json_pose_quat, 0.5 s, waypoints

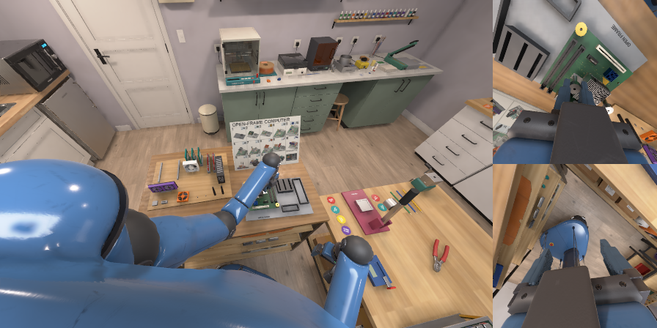R 300 -240 955, 0 0 -100, -26 -97 0, 94. L 545 75 943, 0 0 -100, -81 59 0, 20. Base. Head 20 52. Camera 101 26 1703, 58 21 -79, 34 -94 0
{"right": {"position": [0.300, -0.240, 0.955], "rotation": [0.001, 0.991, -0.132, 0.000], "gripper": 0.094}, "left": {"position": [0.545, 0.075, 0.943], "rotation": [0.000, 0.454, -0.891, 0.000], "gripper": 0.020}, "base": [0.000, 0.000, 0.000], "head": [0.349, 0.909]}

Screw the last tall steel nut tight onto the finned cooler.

{"left": {"position": [0.546, 0.075, 0.943], "rotation": [0.000, 0.408, -0.913, 0.000], "gripper": 0.032}, "head": [0.347, 0.909]}
